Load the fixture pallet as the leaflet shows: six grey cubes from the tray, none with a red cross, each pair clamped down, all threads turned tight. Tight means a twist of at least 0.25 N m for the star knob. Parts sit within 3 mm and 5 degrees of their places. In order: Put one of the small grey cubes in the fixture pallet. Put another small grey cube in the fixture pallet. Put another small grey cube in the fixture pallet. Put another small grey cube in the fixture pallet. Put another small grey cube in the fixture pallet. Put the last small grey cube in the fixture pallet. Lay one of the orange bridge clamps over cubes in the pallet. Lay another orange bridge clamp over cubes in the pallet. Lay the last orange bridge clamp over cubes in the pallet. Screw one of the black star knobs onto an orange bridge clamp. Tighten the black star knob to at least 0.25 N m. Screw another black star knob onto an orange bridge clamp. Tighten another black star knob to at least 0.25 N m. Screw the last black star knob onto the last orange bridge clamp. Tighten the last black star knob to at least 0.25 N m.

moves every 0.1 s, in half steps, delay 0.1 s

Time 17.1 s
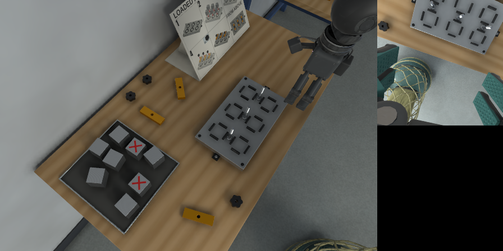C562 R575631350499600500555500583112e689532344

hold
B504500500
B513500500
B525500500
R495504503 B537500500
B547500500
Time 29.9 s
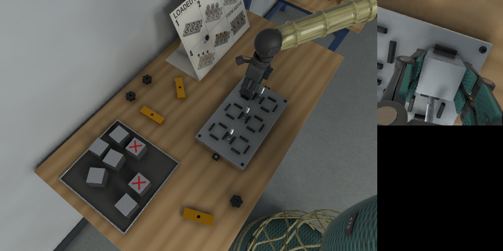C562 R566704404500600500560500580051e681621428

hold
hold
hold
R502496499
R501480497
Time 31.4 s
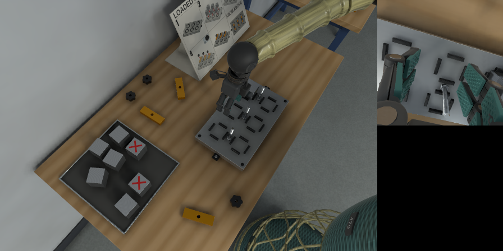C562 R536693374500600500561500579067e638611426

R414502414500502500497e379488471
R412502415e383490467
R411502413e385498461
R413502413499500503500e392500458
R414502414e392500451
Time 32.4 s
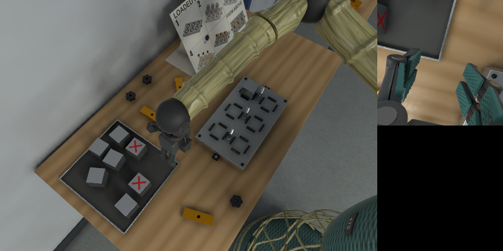C562 R489695327501600500563499578064e577610399

R414502414e415510425
R414502414e417512420
R412502415e422514417
R418502421e428514416
R429502429e442512424
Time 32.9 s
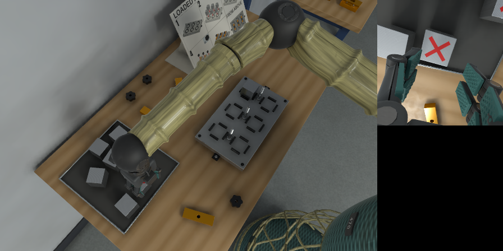C562 R466695303501600500564500577064e555613376

R446500449e458510443
R464500467e472508460
R480500483499502503500e483504477
R488500490e495500491
Re499500498
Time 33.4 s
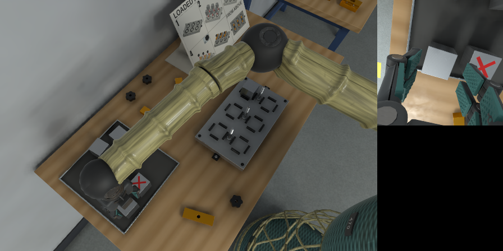C562 R455695292500600499564500577064e548615365

hold
hold
hold
hold
R501500502
hold
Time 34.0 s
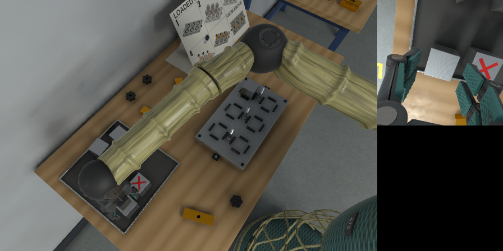C562 R455695292500600499564501577064e548615366

hold
hold
R502516499502502499497
R504536498e496516497
R504548498e495528498
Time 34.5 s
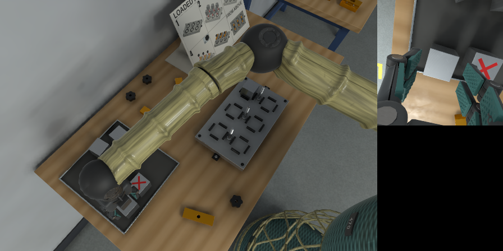C562 R455698292500600500565500576061e547616365

R503550501e495528498
R501542502e497520499
R500528500e497516499
R499512498e500506500
R502504499e501504502
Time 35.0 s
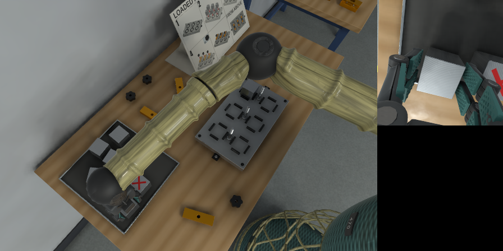C562 R455708292500600500565500576061e546621365

hold
R500500500500500500477
hold
hold
hold
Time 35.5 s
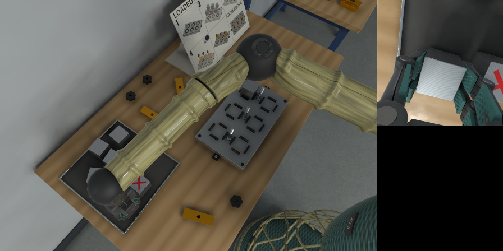C562 R455709292500600500565500576051e547622365

hold
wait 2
R502480499
R503456501
R513422511e516456517
R527406526e530450536
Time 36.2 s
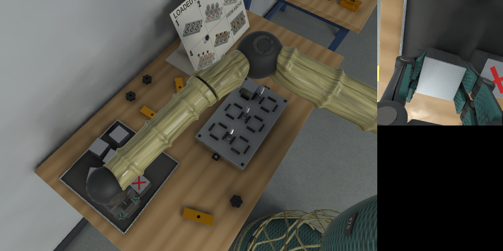C562 R456703293500600500565500576051e548616367

R555432552e549458562
R578470574500500500500e567472584
R591492586500498500500e579484594
R594496588e584488591
R593500586e585492584
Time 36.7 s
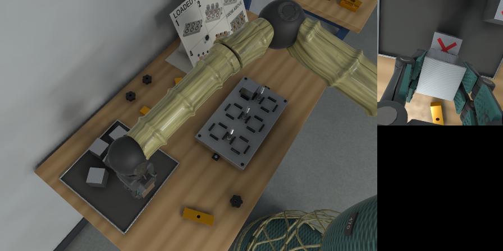C562 R474691310499600500564501577051e566609389

R591502587501498497500e589492579
R591504587e595494577
R593504586e600500574
R593506586e601502567
R593506586501498497500e605502562
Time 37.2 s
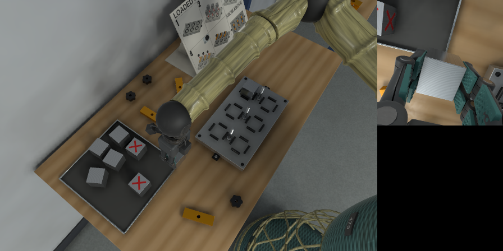C562 R498692333499600500563500577051e592608409

R593506586e610504557
R592506585499498498500e614508553
R592506585e617508547
R593506586e621508540
R593506586502498499500e625514536
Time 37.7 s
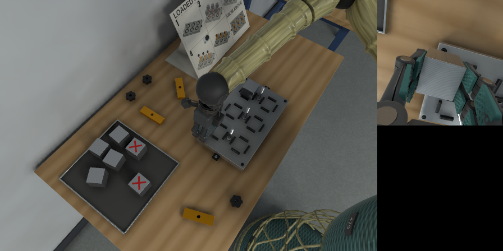C562 R523695357499600500562500578051e624610423

R592506585e623514528
R588506580e619514521
R577504572499498498500e609516514
R559502555
R539502536
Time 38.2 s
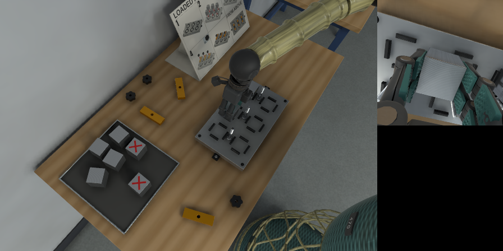C562 R545697378499600500561501580051e654614429

R521504518
R508506507
hold
hold
hold
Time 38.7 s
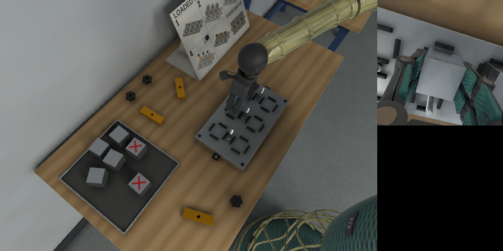C562 R549698382500600500561500580051e657615429

hold
hold
hold
R498496496
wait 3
R502506499
R502516499
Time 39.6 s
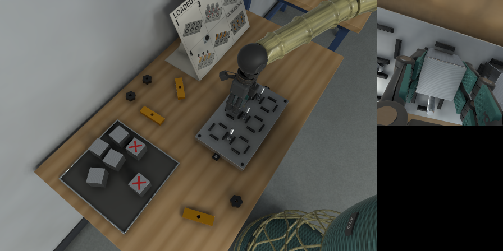C562 R549698382500600500561500580051e657615429

R499522498
R499520498
R500514500e498514501
R500510500e500510500
Re500504500
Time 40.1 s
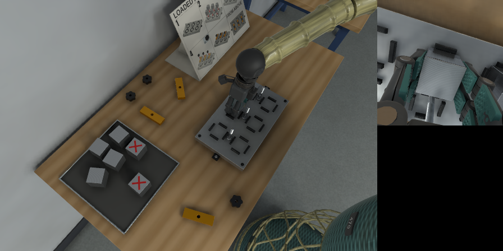C562 R549704382500600500561500580051e656617429

hold
hold
hold
R500498500
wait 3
R499500498500500500516
hold
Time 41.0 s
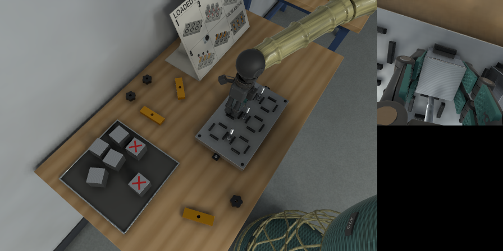C562 R549704382500600500561500580051e656617429

hold
hold
R500498500
R501484497
R498466496
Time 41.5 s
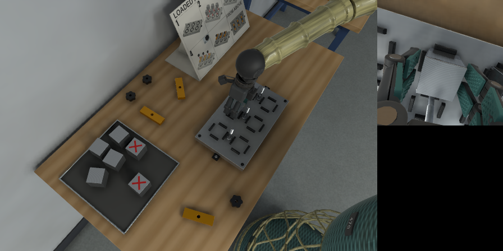C562 R549703382500600500561500580067e656617429

R474454484500504500500
R442452467502512499500e436476495
R411470452502520499500e397478489
R395490442500524500500e378482483
R389502441500526500500e369486474
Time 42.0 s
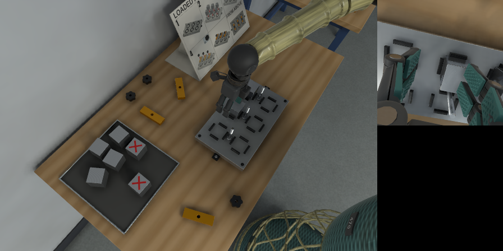C562 R535694374500600500569500573067e637611426

R387502440501528502500e370488467
R386502438501528502500e377494463
R389502439501526502500e380498457
R389504439501526502500e387500453
R389502439499526503503e391502447
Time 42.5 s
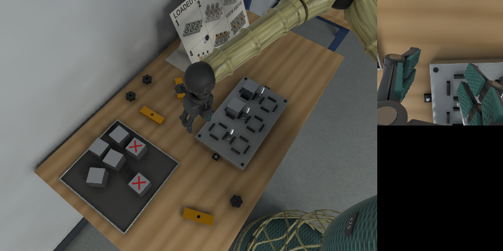C562 R505695358501600501585499553067e603609415

R389502439499526503500e392504442
R389504439501526502500e393506434
R387504440501526502500e397508430
R388504442501526502500e402512425
R388502442501526502500e406516421
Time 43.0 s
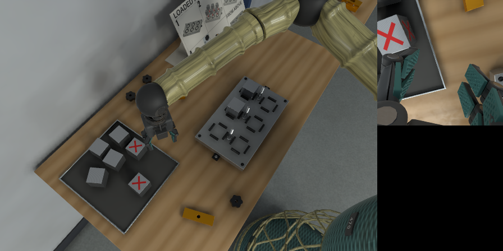C562 R475695341501600500595499531070e574611396

R389502439500526504500e410516416
R387502440500526504500e414516410
R387502440501528502500e415520400
R392504442501526502500e421524397
R399504447502522504500e430522397
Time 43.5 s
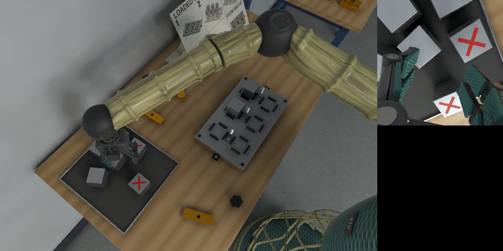C562 R445696324502600500600498506070e550617370

R419502459502518504500e451520415
R447502472502514504500e466514439
R468500487502508504500e482510466
R482498496501504502500e492504481
R493500499e496504493
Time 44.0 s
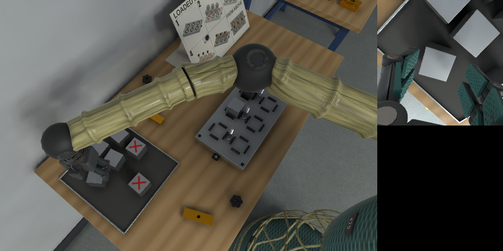C562 R429697316501600500600499493070e541621354

R497500499501500502500
hold
hold
hold
hold
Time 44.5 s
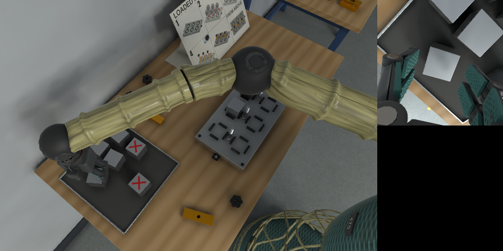C562 R428697315500600500600500492070e541621354

hold
R501500502
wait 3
R502514499500502500500
R503530501498502501500
R503544501498502501500
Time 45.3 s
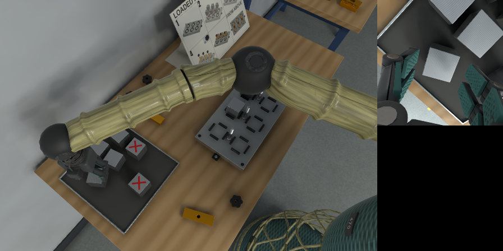C562 R429699316500600500600500492070e541623354

R500546500
R499538498
R499524498e496518497
R500512500e497512499
Re501506502
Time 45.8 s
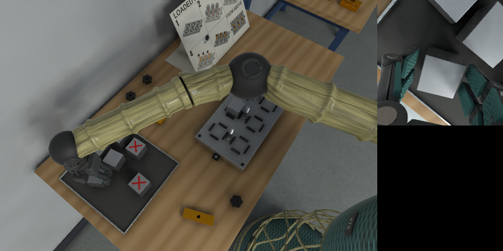C562 R429708316500600500600500491070e540627354

hold
R502498499500500500468
hold
hold
hold
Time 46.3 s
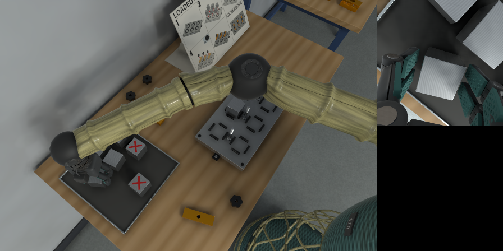C562 R429708316500600500600500491070e540627354

hold
hold
hold
hold
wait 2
R500480500
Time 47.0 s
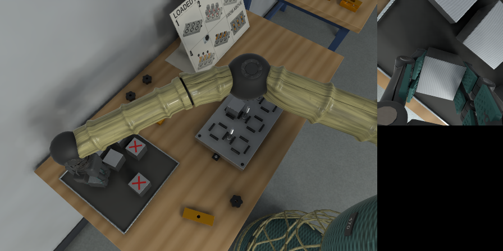C562 R429708316500600500600500491051e540627354

R503456501
R511424503500498500500e510454515
R526406511500492500500e523446535
R561430526500482500500e545448571
R597468542500474500500e566462603
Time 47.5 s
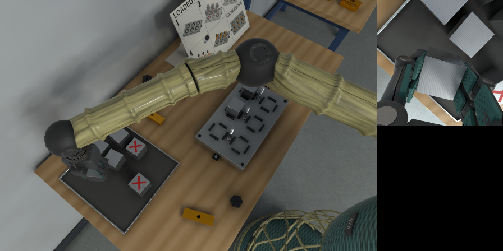C562 R435692318499600500600501498051e546616363

R615492550499470498500e579472612
R617496549498468496500e582478604
R616496547498468496500e582484595
R616498547501468497500e585488588
R617500549501468497500e589488582
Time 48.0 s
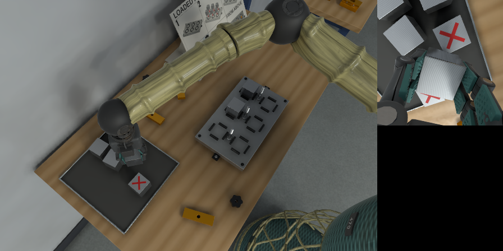C562 R466691331499600500596501527051e568610391

R616502547499466498500e590492577
R613504547499468498500e592498571
R616508547499468498500e596498567
R617510549500468496500e598498561
R617510549501468497500e601504558
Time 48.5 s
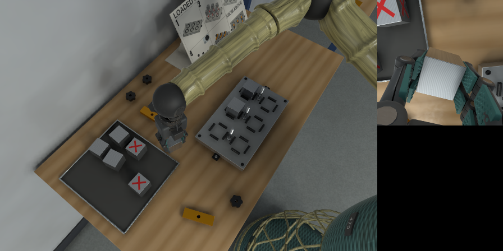C562 R497693345499600500584501554051e594609410

R613510547499468498500e606510555
R613510547499468498500e609506548
R607510545501470497500e606508541
R598508539501472497500e594510532
R573506527499480498500
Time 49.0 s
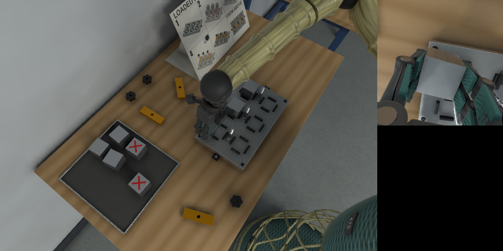C562 R526696357499600500565500576051e623611423

R547504520499486498500
R523506510
R509506504
R502504499
hold
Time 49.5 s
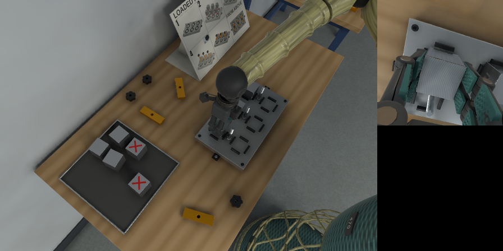C562 R532698360500600500561500579051e630612425

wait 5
R501496497
hold
hold
R499498498
R499500498
R499510498
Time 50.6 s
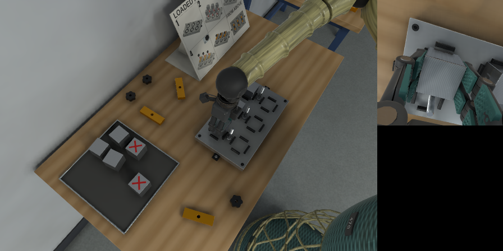C562 R532698360500600500561500579051e629612425

R502522499500498500500
R502524499
R500518500e496514500
R499508498
hold
